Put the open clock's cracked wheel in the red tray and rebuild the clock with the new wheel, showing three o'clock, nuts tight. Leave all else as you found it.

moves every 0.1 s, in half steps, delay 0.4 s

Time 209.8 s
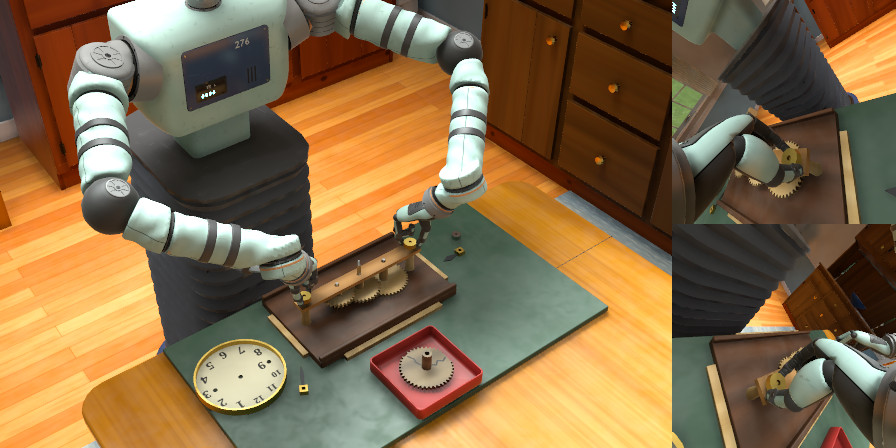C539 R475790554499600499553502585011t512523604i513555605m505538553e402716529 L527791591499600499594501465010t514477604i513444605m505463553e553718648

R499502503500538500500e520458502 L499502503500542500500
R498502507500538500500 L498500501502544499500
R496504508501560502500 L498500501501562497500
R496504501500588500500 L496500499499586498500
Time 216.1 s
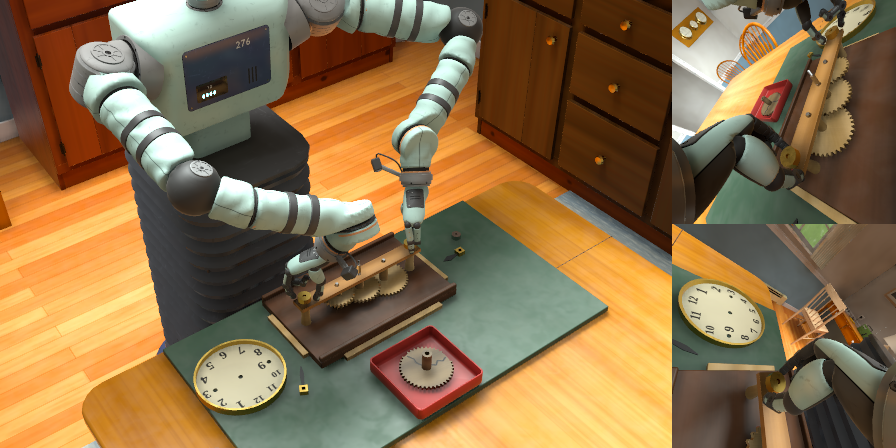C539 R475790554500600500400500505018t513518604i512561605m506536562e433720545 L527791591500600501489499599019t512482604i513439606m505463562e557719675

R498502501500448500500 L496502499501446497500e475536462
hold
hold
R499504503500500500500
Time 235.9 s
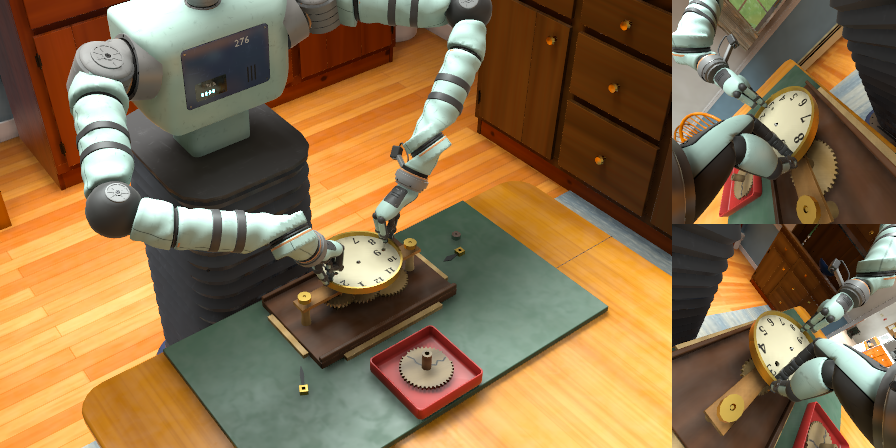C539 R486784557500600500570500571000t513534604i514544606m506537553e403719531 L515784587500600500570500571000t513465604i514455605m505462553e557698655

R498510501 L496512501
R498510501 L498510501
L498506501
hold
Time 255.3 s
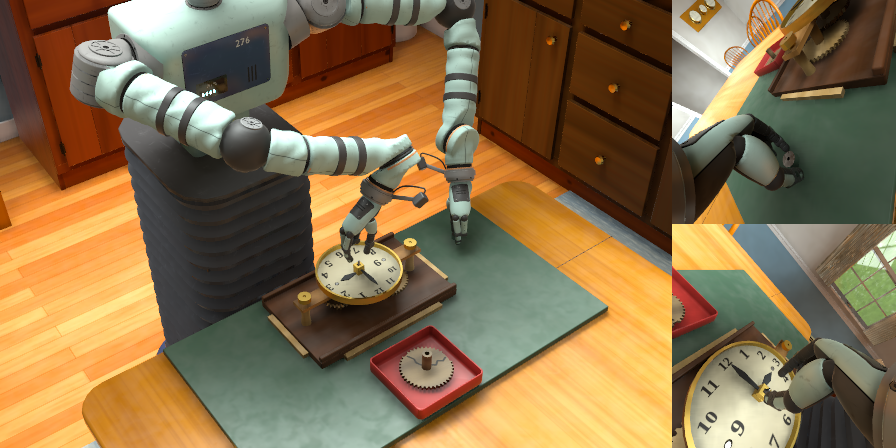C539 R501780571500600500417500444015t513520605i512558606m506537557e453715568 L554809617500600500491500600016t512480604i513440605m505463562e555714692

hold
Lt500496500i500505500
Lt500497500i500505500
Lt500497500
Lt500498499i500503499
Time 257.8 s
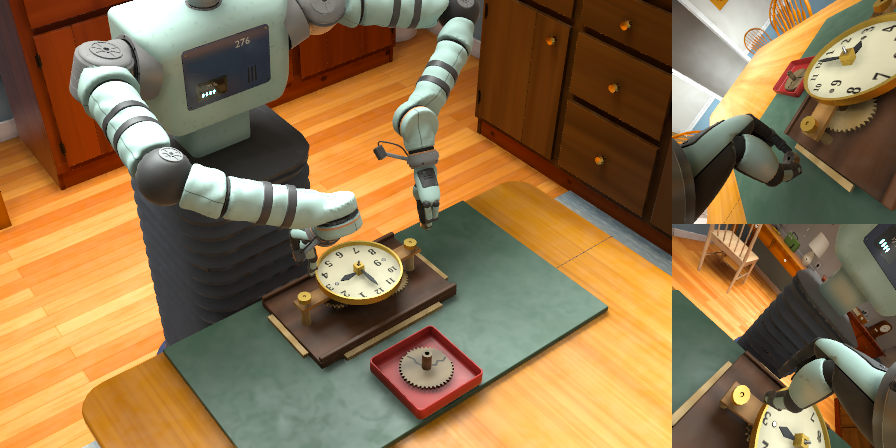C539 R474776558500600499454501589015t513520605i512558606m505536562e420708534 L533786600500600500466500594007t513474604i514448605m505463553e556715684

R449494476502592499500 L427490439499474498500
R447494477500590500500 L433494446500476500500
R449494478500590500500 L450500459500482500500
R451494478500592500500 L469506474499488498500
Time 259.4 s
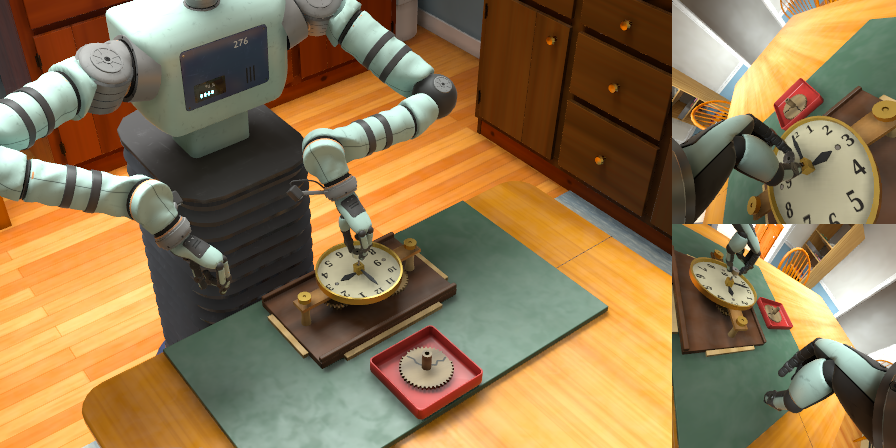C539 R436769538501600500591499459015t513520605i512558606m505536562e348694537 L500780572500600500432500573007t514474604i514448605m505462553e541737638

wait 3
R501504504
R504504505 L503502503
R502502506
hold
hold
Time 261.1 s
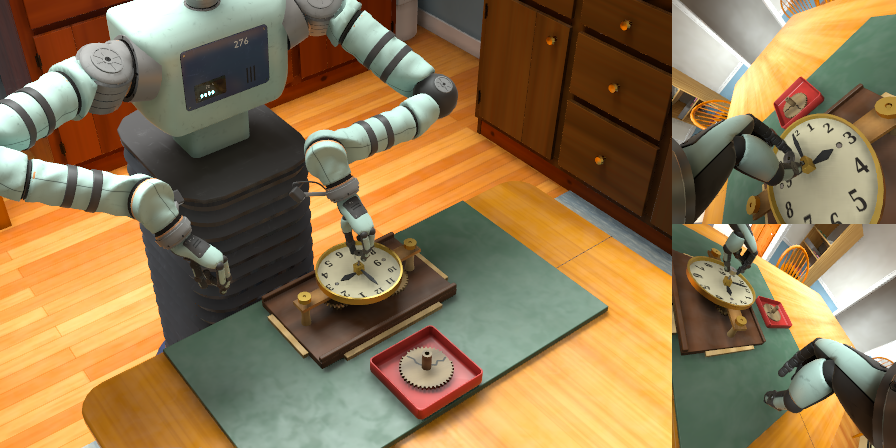C539 R436769539501600500591500458015t513520605i512558606m505536562e349695537 L501781572500600500432500573007t514474604i514448605m505462552e541737639

hold
hold
hold
L501502504501544502500t501486495i501513496e529464520
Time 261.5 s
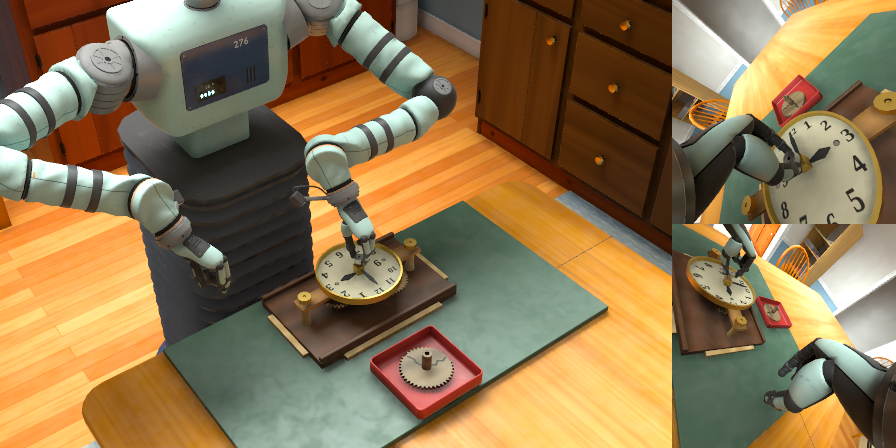C539 R436769539501600500591500458015t513520605i512558606m505536562e349695537 L501784572501600500432500573007t514474604i514448605m505462552e541738639

L501502504501586502500t501485494i502514495
L501502504498600501500i502515495
L501502504498604501500e544428534
L501502504501606502500
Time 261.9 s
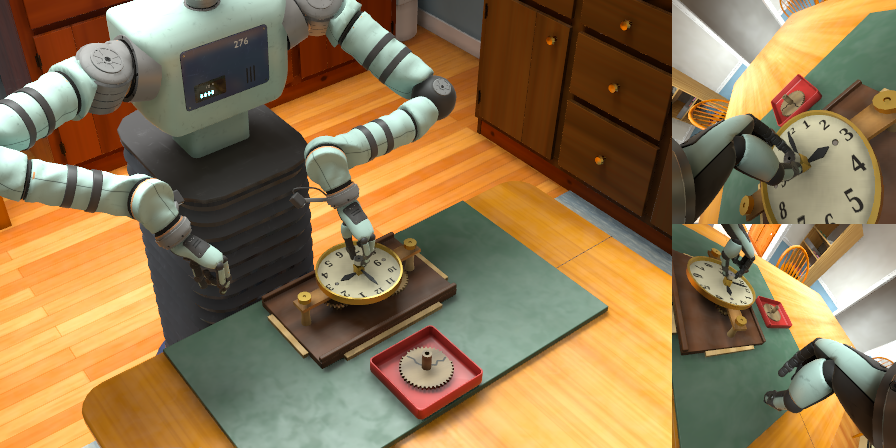C539 R436769539501600501591500458015t513520605i512558606m505536562e349695537 L501784572500600501435500576007t514474604i514447605m505462552e541738639

L499502504501602502500
L499500504499590503500t499487496i503517494e509408470
L501500504501576502500
L504500501500572500500e494462468
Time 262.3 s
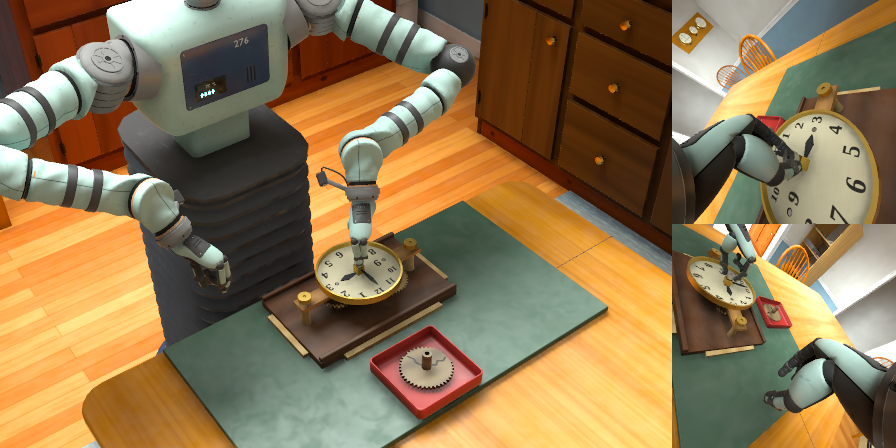C539 R436769539500600500591500458015t513520605i512558606m505536562e349694537 L501785572501600501507499600006t515473603i513446606m505462552e551726648

L504502501500582500500e492528488
L501500504501594502500
L501500504501600502500
L501502502501602502500
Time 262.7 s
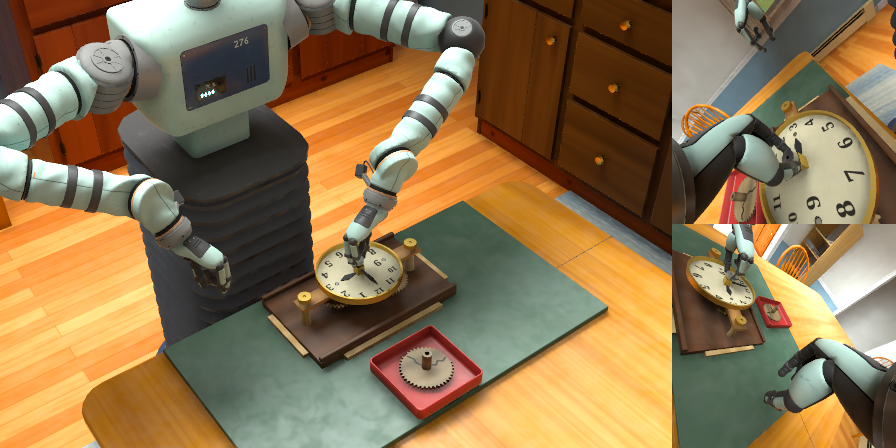C539 R436769539501600501591500458015t513520605i512558606m505536562e349694537 L501784572501600501566499575006t514473604i513446606m505462552e553708643

R501502502 L501500502501602502500
L501500502500602500500
L501502502499602498500e445490425
L501500502499602498500
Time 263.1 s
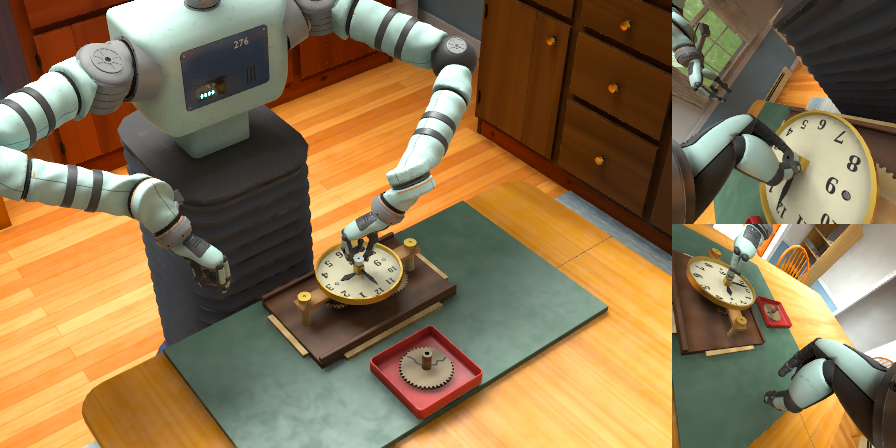C539 R436769539500600500591500458015t513520605i512558606m505536562e348695537 L501784572500600500599500512006t514472604i513446606m505462552e550716638

L501500504499602498500
L501502504499602498500
L501502504499602496500
L501500502499602496500e462482466
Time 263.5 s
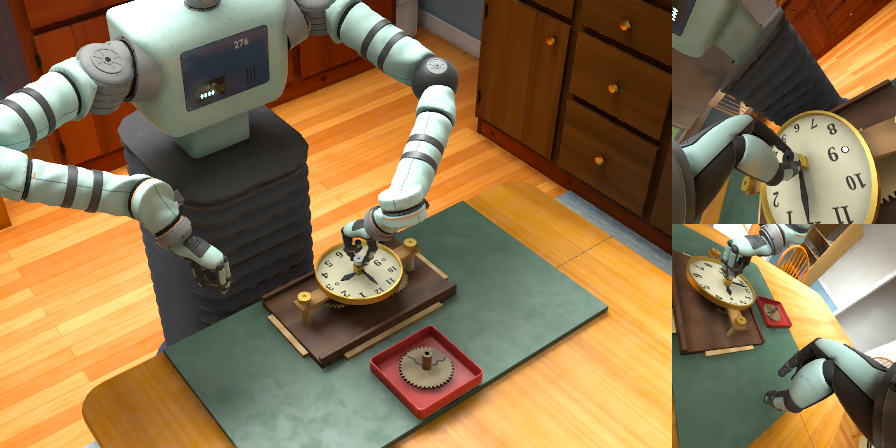C539 R436769539500600500591500458015t513520605i512558606m505536562e349695537 L501784572499600500579501438006t514473604i513446605m505462552e539718622

L501500504499602498500
L501500504499600498500
L501502504499600498500
L501502502500600500500e508500504
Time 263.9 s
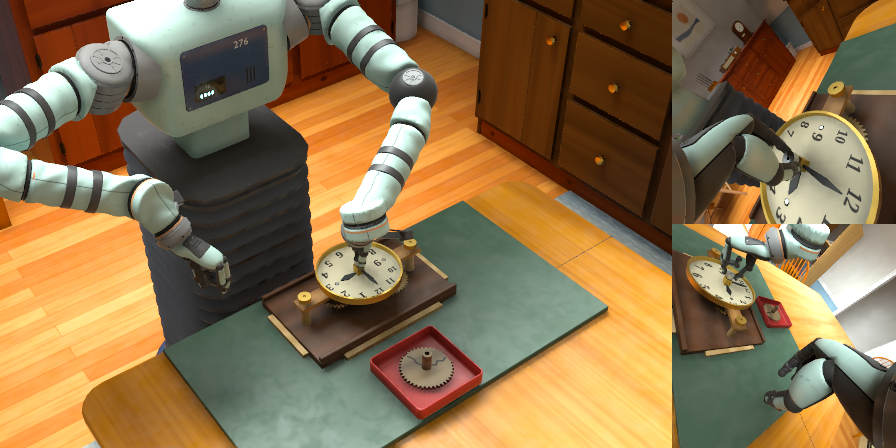C539 R436769539501600501591500458015t513520605i512558606m505536562e349695537 L501784572499600500511500401006t514473604i513447605m505462552e528718612

L501500502500600500500
L501500504499600498500e526506521
L501502504500600500500
L501502502500594500500t499485495
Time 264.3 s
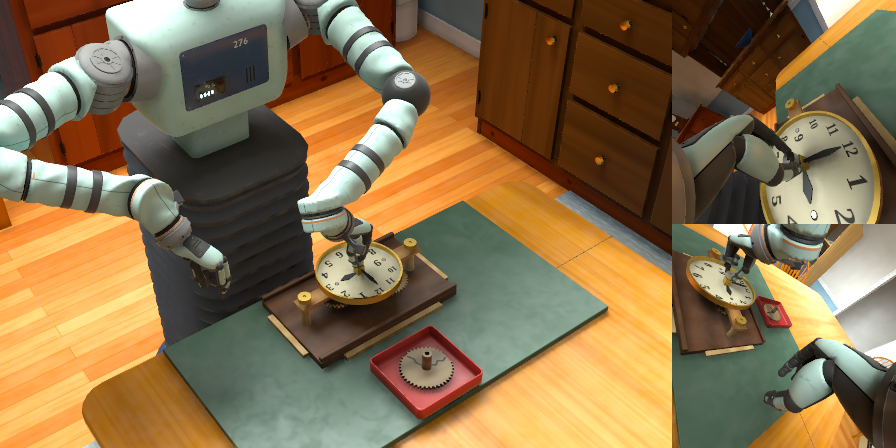C539 R436769539501600501591500458015t513520605i512558606m505536562e349695537 L501784572500600500437500422007t513474604i513448605m505462552e525718609

L501500504497556499500
L501500504497518499500
L501502502500502500500
hold
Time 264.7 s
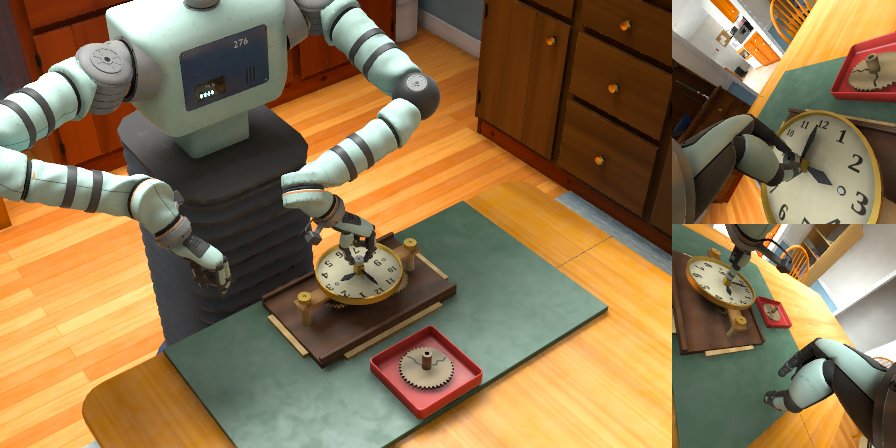C539 R436769539501600501591500458015t513520605i512558606m505536562e349694537 L501784572500600501401500488007t514474604i513448605m505462552e530722615

Lt500488496i502511496
L501500504500492500500t500496499i500504499
L501500504500482500500t501501500i500499500
L501502502501466502500t500501500
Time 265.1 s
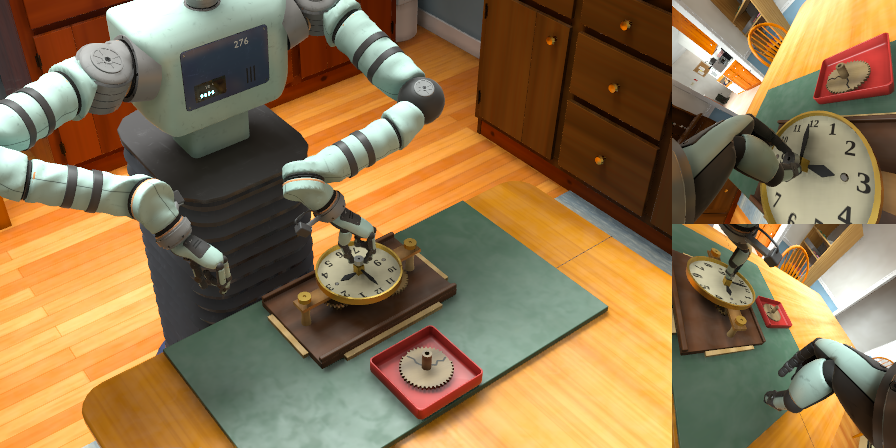C539 R436769539501600501591500458015t513520605i512558606m505536562e349695537 L501784572501600500400501505007t513474604i513448605m505462552e532728620

L501502502501448502500t500501500i500498500
L501500502500426500500t500502500i500498500
L501502502500406500500t501504500i500496500
L501500502500396500500
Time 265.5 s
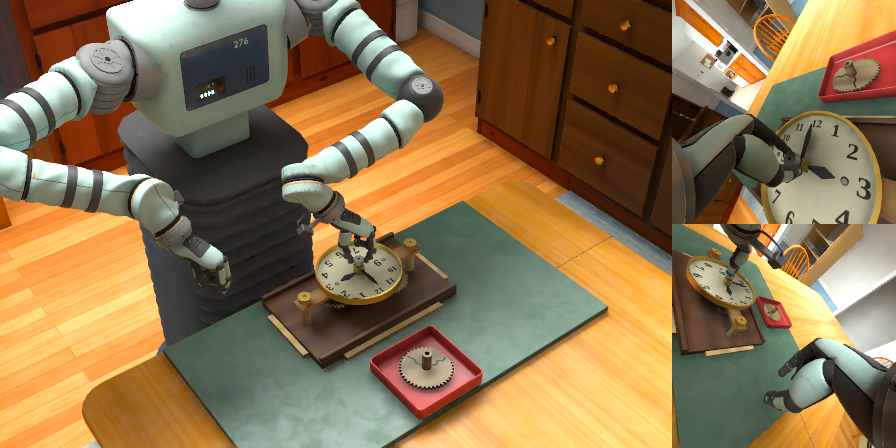C539 R436769539501600500591500458015t513520605i512558606m505536562e349695537 L501784572500600500400500495009t513476604i513447605m505462552e532726618

L501500502500396500500t500502500i500497500m500501503
L501500504500398500500m500500505
L501500504498398501500m500500505
L501502504498396501500m500500505
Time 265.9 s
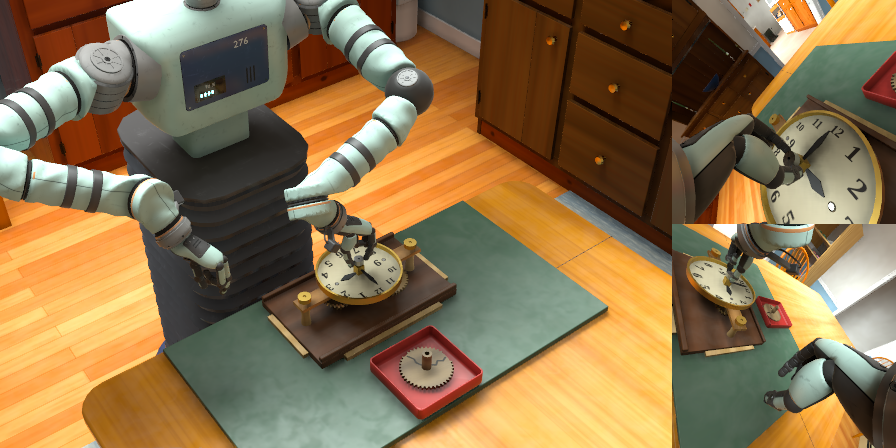C539 R436769539501600500591500458015t513520605i512558606m505536562e349695537 L501785572500600500422500438014t513479604i513443605m505462552e526717610

L501502504501396502500
L501502502501398502500
L503502501500398500500m500500502
L501502504498398501500
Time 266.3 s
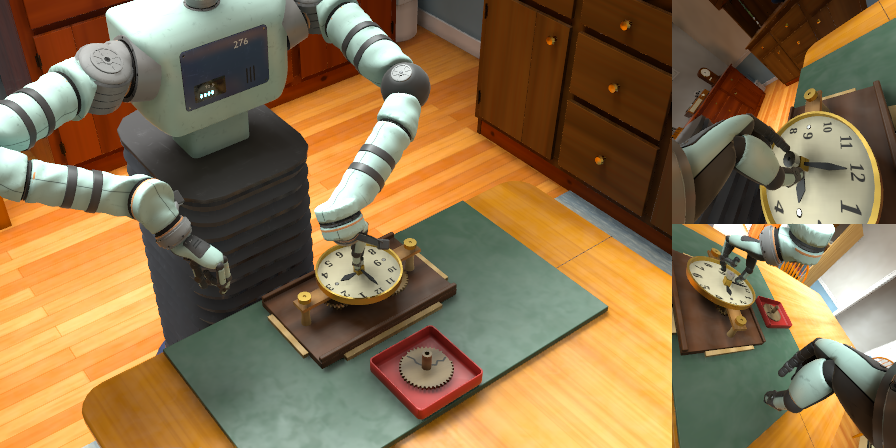C539 R436769539501600500591500458015t513520605i512558606m505536562e349695537 L501784572501600500491500400016t513480604i513441605m505462557e524713608

L501502504498398501500
L501502504499396503500m500500501e560490565
L501502504498396501500
L499502504498398501500m500500501
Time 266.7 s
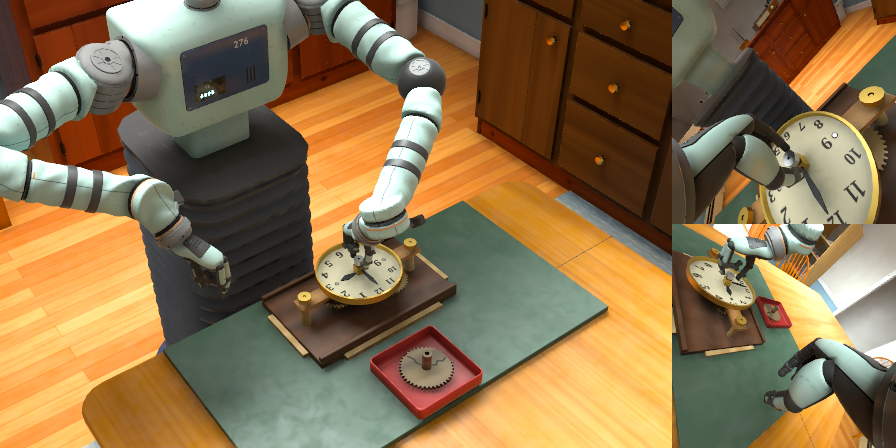C539 R436769539501600501591500458015t513520605i512558606m505536562e349695537 L501784572501600500566500425016t513480604i513441605m505463560e532714614

L500502506498398501500e542468562
L502502506498396501500
L499502503497402499500e511416509
L495502504498430501500
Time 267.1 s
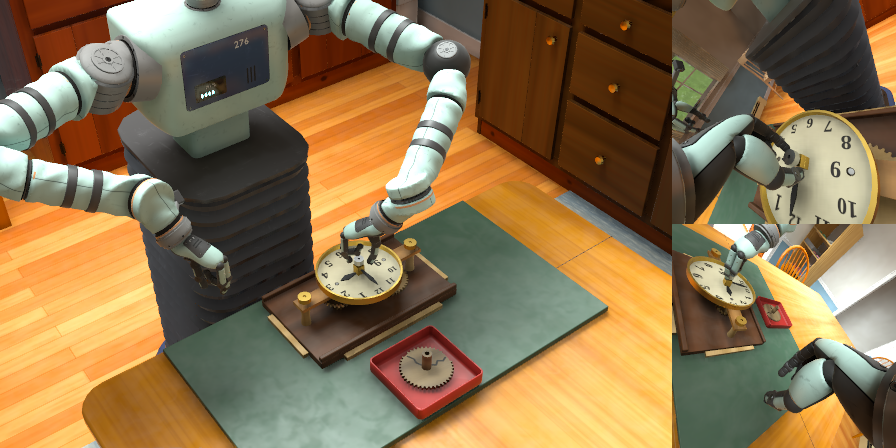C539 R436769539501600501591500458015t513520605i512558606m505536562e349695537 L501784572501600501600499495016t513480604i513441605m505463561e545712628

L495500504499456503500
L497500505501468502500
L495500506501470502500e513514523
L495502506498468501500
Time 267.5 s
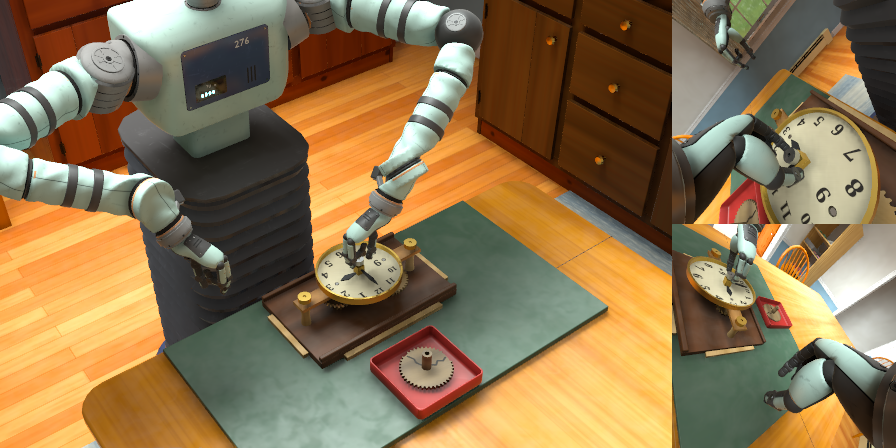C539 R436769539500600500591500458015t513520605i512558606m505536562e349695537 L502785572502600500576499565016t513480604i513441605m505463562e551701636

L499502503498468501500
L501502502500454500500
L499502503500424500500
L500502500499402498500
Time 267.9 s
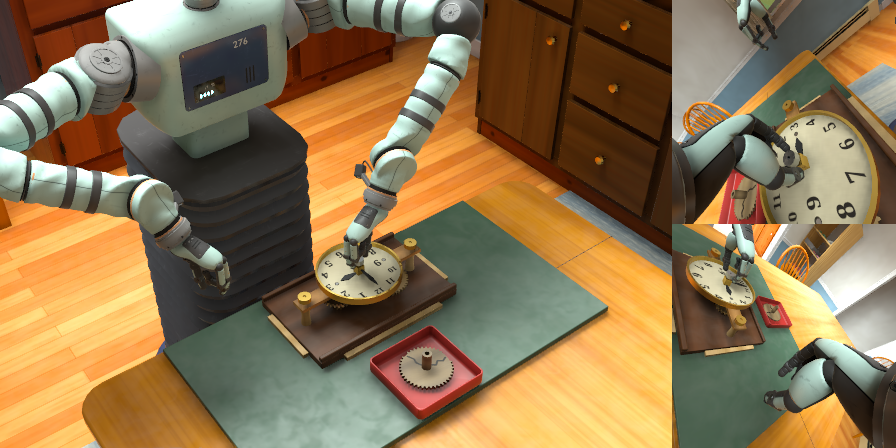C539 R436769538501600501591500458015t513520605i512558606m505536562e349694537 L501784572500600501557499582016t513480604i513441605m505463562e550694634

L500500500497396499500
L498502501497396499500e470554463
L499504503500394500500
L499502503499416498500
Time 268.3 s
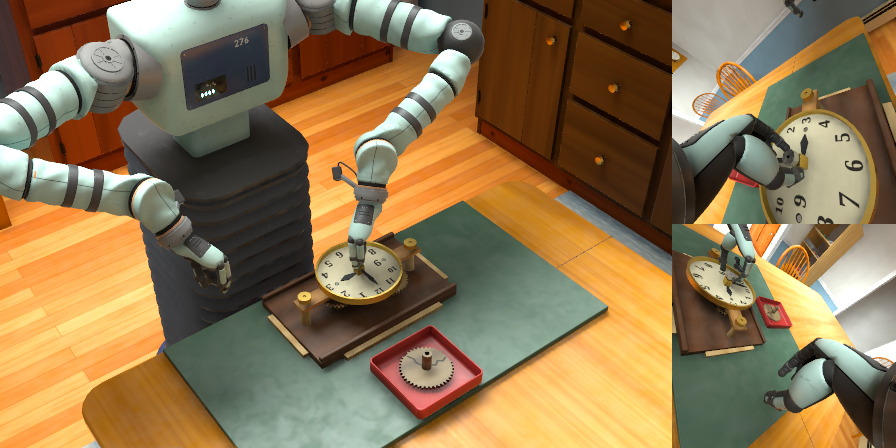C539 R436769539500600500591500458015t513520605i512558606m505536562e349694537 L501785572500600501514499599016t513480604i513441605m505463562e553710643

L497502503499458498500
hold
hold
hold
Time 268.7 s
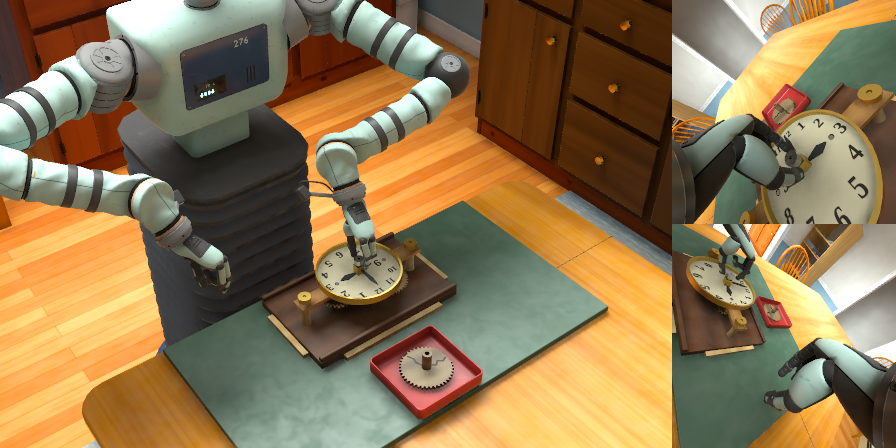C539 R436769539500600500591500458015t513520605i512558606m505536562e349694537 L501784572499600500440499580016t513480604i513441605m505463562e547725637

L501502502
hold
Le498516507
L499502503e492544521
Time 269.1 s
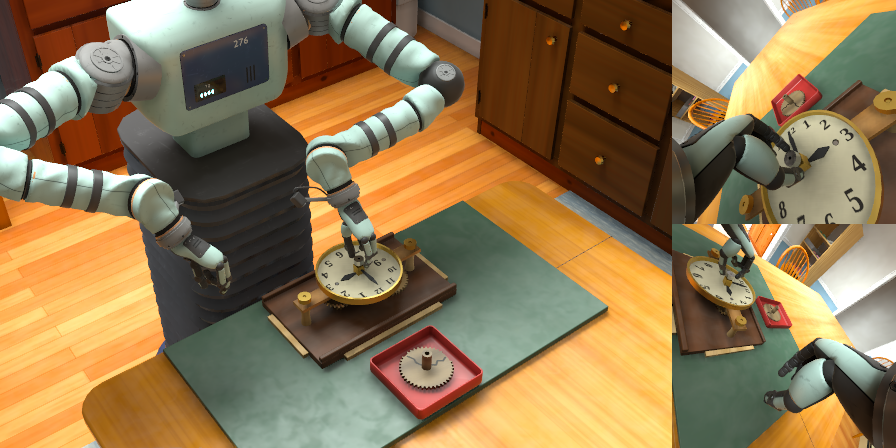C539 R436769539501600500591500458015t513520605i512558606m505536562e349694537 L501784572500600500431500573016t513480604i513441605m505463562e544727634

Le484560530
Le478562532
Le482546522
hold
hold
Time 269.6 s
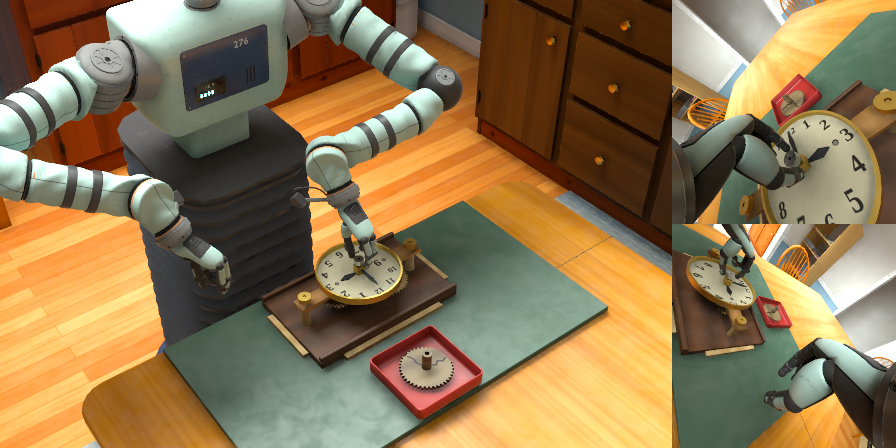C539 R436769539501600501591500458015t513520605i512558606m505536562e349695537 L501784572500600500432500573016t513480604i513441605m505463562e543732636

hold
hold
hold
Lt500495500i500505500
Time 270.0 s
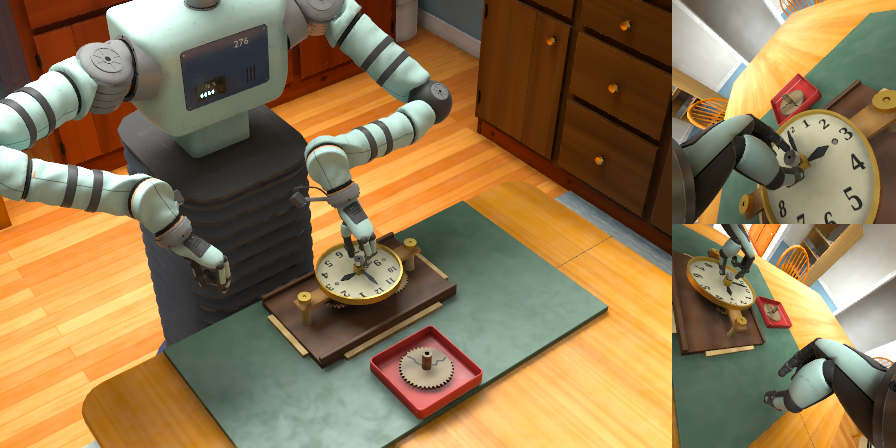C539 R436769539501600500591500458015t513520605i512558606m505536562e349695537 L501784572500600500432499573016t513480604i513441605m505463562e539742642

hold
Li500505500
Lt500496500i500505500
Lt499500500i500501500
Lt500494499i500507498
L501502502t501488496i502513495m500500497
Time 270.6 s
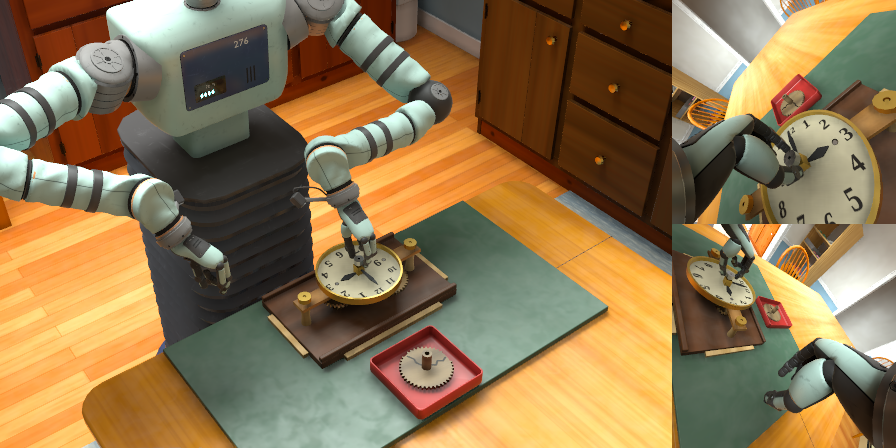C539 R436769539501600500591500458015t513520605i512558606m505536562e349695537 L501784572500600500432500573011t513477604i513444606m505463562e539742641

Lt501485495i502516494
L501502502500528500500
L501502502500570500500i502513496m500500497
L499502503500594500500t501492498i501508498
L499500503500602500500t501493498m500500497
L499502503501604502500t502492498i502510497
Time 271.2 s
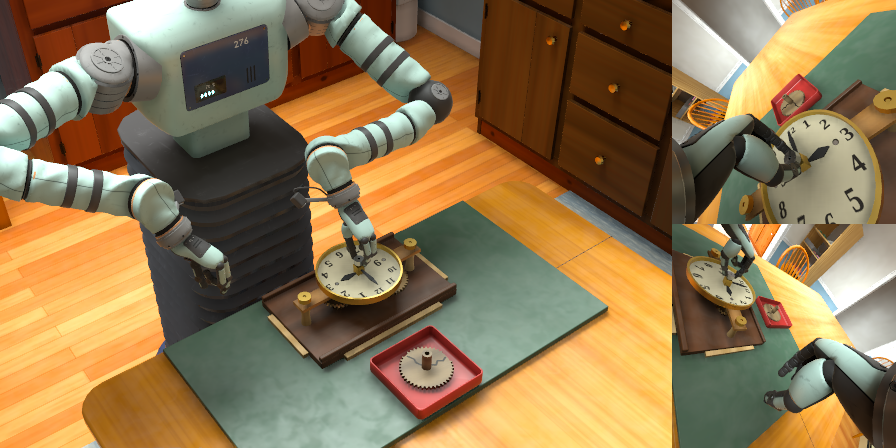C539 R436769539500600500591500458015t513520605i512558606m505536562e349695537 L501784572500600500434500575007t512474604i513448605m505463559e539742642

L499502503501604502500t501490497i502512496m500500498e532416503
L499502503501600502500t501489497i502514496m500500498
L501502504501592502500t502487496i503516495m500500498
L503502501501590502500t501486496i503517494m500500498
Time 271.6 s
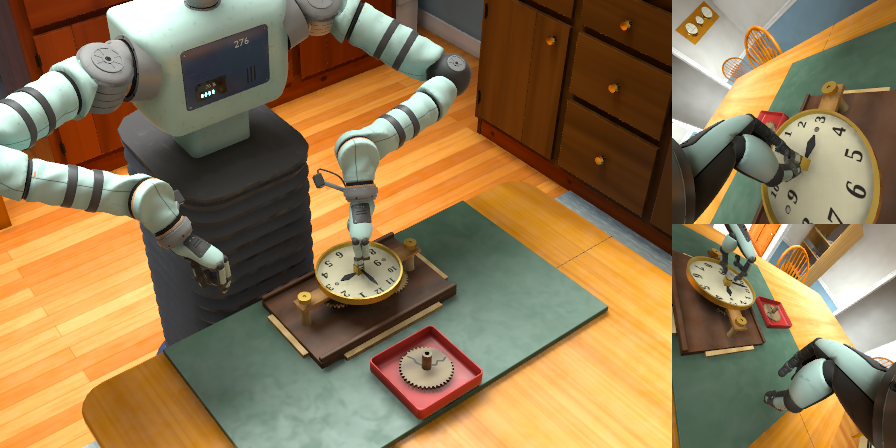C539 R436769539500600500591500458015t513520605i512558606m505536562e349695537 L501784572501600501499499600007t513474604i513447605m505463556e549731649

L503502501501594502500
L501500502501600502500
L499500503501604504500
L499502503501604502500
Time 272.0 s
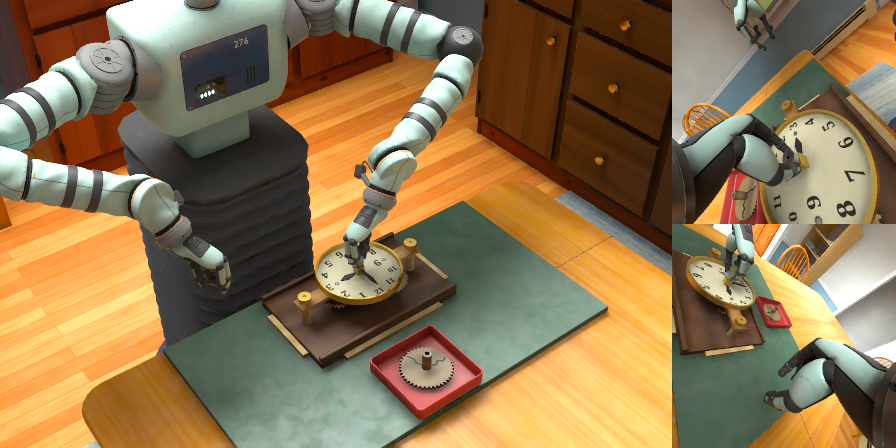C539 R436769539501600500591500458015t513520605i512558606m505536562e349695537 L501785572502600500567499574006t513473604i513446606m505463554e553715646

L499502503500602500500
L499500503502602499500
L499502504502602499500
L501502504499602498500e445484431
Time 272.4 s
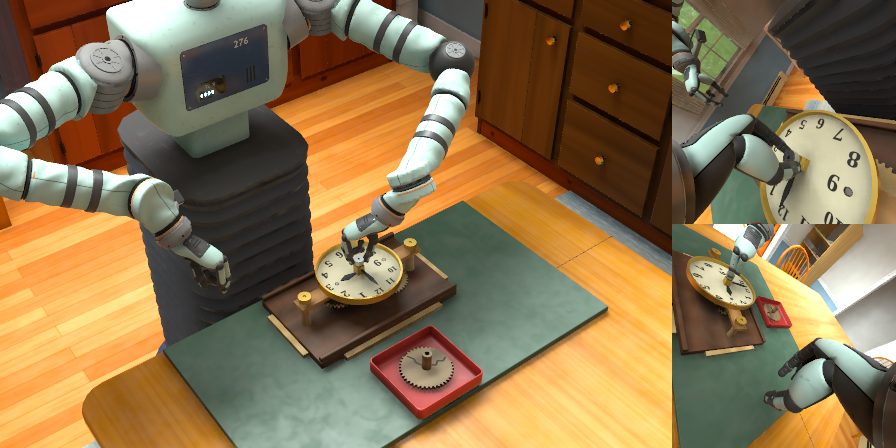C539 R436769539500600500591500458015t513520605i512558606m505536562e349695537 L501785572500600500600500507006t513473604i513446606m505463553e549718637

L501502504499602498500
L501502504499602498500
L501502502499602498500
L501502504499600498500
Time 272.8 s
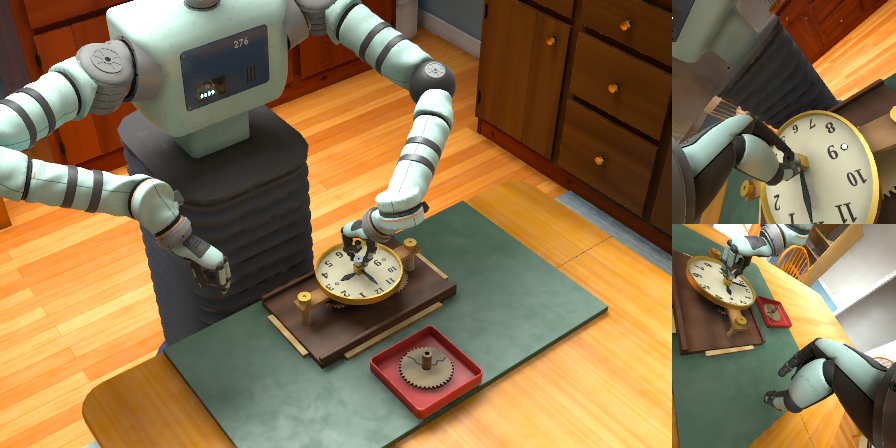C539 R436769539500600500591500458015t513520605i512558606m505536562e349694537 L501785572499600500575501434006t513473604i513447605m505463553e538720622

L501502504499600498500
L501502504499602498500
L501502502499600498500e499490496
L501502502499600498500e506486500
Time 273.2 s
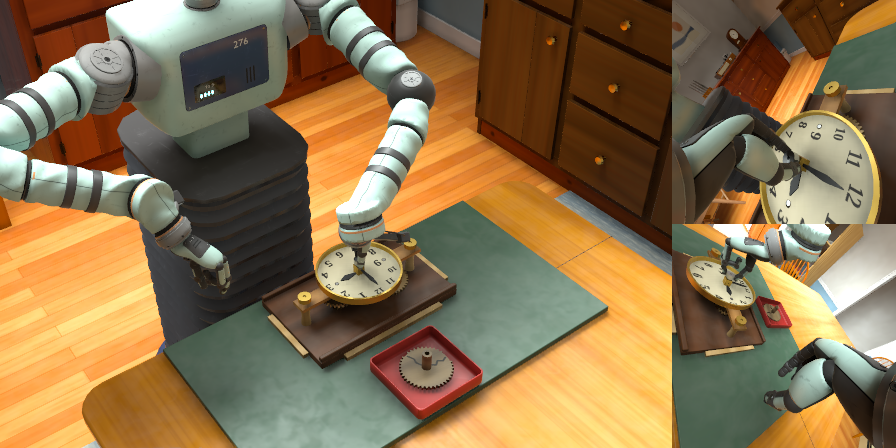C539 R436769539501600500591500458015t513520605i512558606m505536562e349694537 L501785572499600500505500400006t513474604i513447605m505463553e527719611

L501502504500600500500e518496511
L501502504500600500500
L501502502500600500500
L501502502500584500500
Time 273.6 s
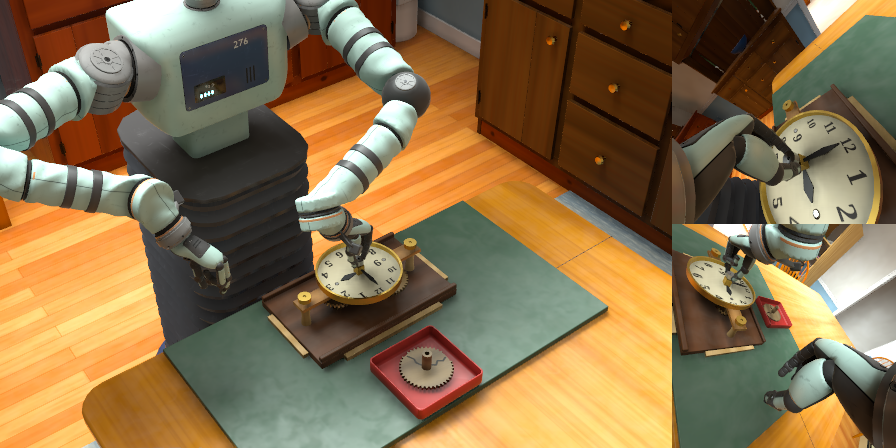C539 R436769539501600500591500458015t513520605i512558606m505536562e349695537 L501785572500600500433500426006t513474604i513447605m505463553e525719610

L501502504499544498500
L501502502499512498500
hold
hold
